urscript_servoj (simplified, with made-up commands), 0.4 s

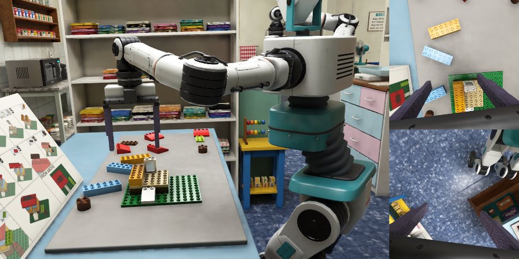R joints -7 114 30 112 -59 100 -147, 341 -377 1080, 0 0 -100, 0 100 0, 128. L joints 97 93 -84 108 -86 103 -29, 339 494 956, 0 0 -100, -69 -72 0, 112. Torso joints 322. Base. Camera -353 1082 1222, 61 -75 -25, -78 -62 -3
right: servoj([-0.1240, 1.9874, 0.5246, 1.9543, -1.0365, 1.7435, -2.5721])
right: rq_move(0)
left: servoj([1.6893, 1.6280, -1.4621, 1.8919, -1.5083, 1.7895, -0.4975])
left: rq_move(32)
set_torso([0.322])
set_base([0.000, 0.000, 0.0000])

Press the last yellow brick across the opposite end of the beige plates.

left: servoj([1.6139, 1.3652, -1.4835, 1.8030, -1.5366, 1.6944, -0.2275])
set_base([0.000, 0.000, 0.0003])
